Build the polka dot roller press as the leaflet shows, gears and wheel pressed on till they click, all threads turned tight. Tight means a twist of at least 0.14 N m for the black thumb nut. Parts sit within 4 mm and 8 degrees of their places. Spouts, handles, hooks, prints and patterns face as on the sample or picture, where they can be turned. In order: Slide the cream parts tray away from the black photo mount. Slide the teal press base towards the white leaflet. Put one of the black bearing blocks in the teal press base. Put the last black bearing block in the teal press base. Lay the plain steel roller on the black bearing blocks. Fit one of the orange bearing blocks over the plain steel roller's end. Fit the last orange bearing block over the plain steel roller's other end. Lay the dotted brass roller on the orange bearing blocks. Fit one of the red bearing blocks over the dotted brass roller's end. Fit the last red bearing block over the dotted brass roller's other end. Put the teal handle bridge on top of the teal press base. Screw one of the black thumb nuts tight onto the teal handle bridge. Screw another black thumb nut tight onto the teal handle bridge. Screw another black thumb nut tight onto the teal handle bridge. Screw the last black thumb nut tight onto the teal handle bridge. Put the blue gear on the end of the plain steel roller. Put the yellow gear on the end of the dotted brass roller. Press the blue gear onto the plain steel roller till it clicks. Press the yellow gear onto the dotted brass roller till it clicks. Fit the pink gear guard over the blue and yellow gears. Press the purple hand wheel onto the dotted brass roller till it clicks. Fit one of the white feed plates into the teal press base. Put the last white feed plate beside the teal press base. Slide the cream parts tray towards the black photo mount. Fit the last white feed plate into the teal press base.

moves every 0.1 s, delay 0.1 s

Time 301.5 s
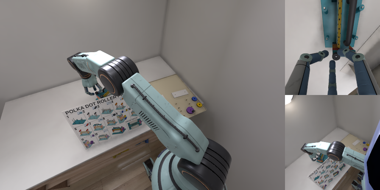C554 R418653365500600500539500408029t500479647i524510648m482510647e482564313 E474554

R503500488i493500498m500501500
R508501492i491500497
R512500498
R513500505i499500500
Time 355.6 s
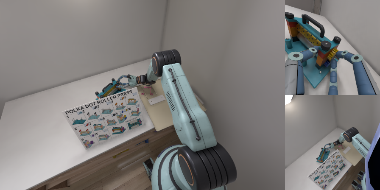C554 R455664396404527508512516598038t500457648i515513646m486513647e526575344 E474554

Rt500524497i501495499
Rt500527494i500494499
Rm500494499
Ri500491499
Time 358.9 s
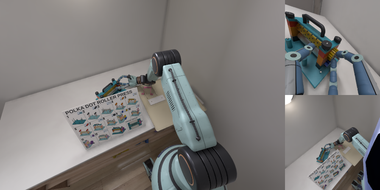C554 R455664396404527508512515598049t500438648i515511646m487511648e526575344 E474554

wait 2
R501500499
R504499499
R511496495
R518493490i499496499
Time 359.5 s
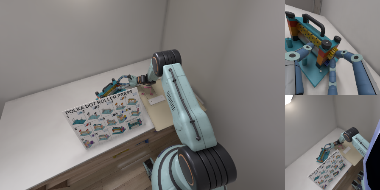C554 R457664396404527508512515598048t500438648i515508646m485507647e528574344 E474554

R518492489
R514494491t500502500
R507497494t500503499i500499500
R502499498t500503499
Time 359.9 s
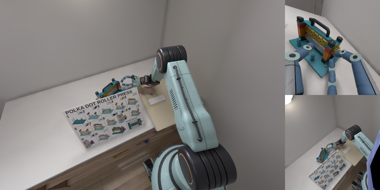C554 R464661392404527508512515598045t500439648i515505645m485507647e531569343 E474554

Rt500502499
hold
Rt500516500i514511502m486509501
R501497500502499500500t500510500i527520502m473518500
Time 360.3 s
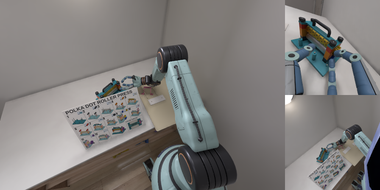C554 R464661392404527507512515598049t500450647i522510647m479511648e531569343 E474554

R501493500504497499500i524518501
R504488500511493496500
R507483500519488494500
R512480500527482491500
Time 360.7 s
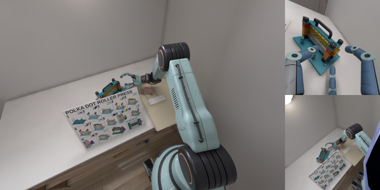C554 R466656392405531502501498600079t500451647i541524647m459524647e532565342 E474554

R516480499533478489500
R519481499536475489500
R521483498537473488500
R523486498535472487500
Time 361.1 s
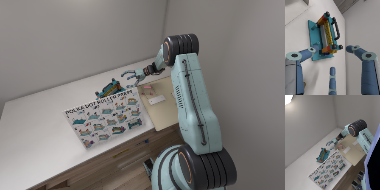C554 R474649391413549490463451579081t500451647i542525647m458524647e535555338 E474554

R524487498533470487500
R525489498532469488500
R525491497531468488500
R524493497529466488500
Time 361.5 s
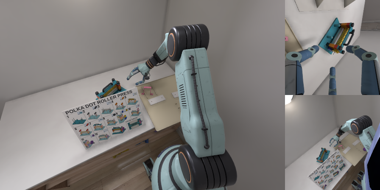C554 R487644389434573483425435513081t500451647i542525647m458525647e536546332 E474554

R524494497528463487500
R524496497525462487500
R524498497522462487500
R523501497520460487500
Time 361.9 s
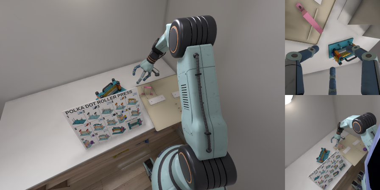C554 R498643389457588483424454454081t500451647i542525647m458525647e535539327 E474554

R522503496517458487500
R519507496514458487500
R517511497511458487500
R513513498508463489500
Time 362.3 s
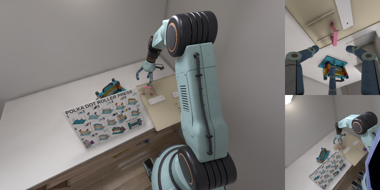C554 R507646387485598485464481409081t500451647i542525647m458525647e531537325 E474554

R509513499505470491500
R505511499503480494500
R502508499501489497500
hold
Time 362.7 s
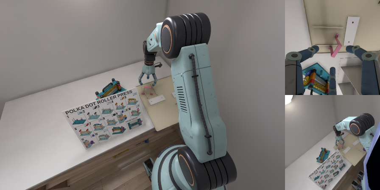C554 R511650387499599488494488401081t500451647i542525647m458525647e529539325 E474554

R500501500500499499500
R500500500
hold
hold
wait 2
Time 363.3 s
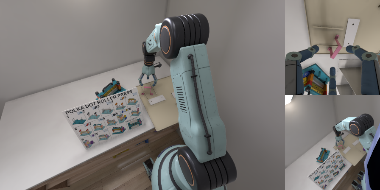C554 R511651387500599488495488401081t500451647i542525647m458525647e528539325 E474554

R500505500
R499510500
R499517500501500501500
R499522500
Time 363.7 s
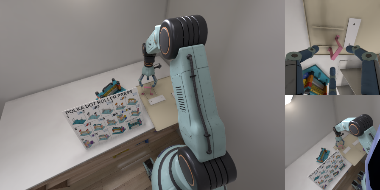C554 R510655387499599489495489401081t500451647i542525647m458525647e528541327 E474554

R500520500
R500514500
R500509500
R500504500
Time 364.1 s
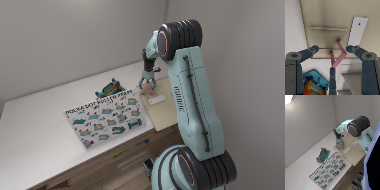C554 R510662387499599489495489401081t500451647i542525647m458525647e528544329 E474554

R500501500
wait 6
Ri494496500m506496500
hold
Ri494496500
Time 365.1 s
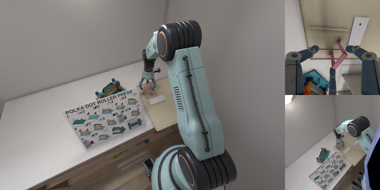C554 R510662387499599489495489401077t500451647i539523647m461523647e528544329 E474554

Ri495497500m505497500
Ri495497500m505497500
Ri494497500m505497500
Ri493497499m506497499
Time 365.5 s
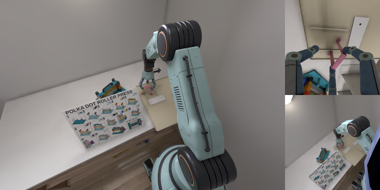C554 R510662387499599489495489401069t500451647i534519647m465519647e527544329 E474554

Rm507498499
Ri492498499m508499499
Ri492499499m509500499
Ri491500499m509501499
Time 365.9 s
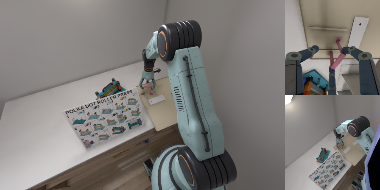C554 R510662387499599489495489401068t500451647i534518647m466519647e528544329 E474554

Ri491501499
hold
R500497500
R498491501500501500500
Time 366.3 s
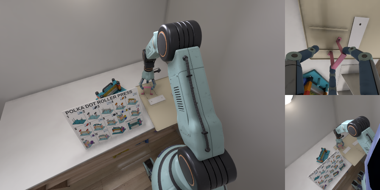C554 R510661387499599489495489401069t500451647i534520648m466520647e528544329 E474554

R494479503500503500500
R489468505500505500500
R479459509500509499500
R469455514501512499500
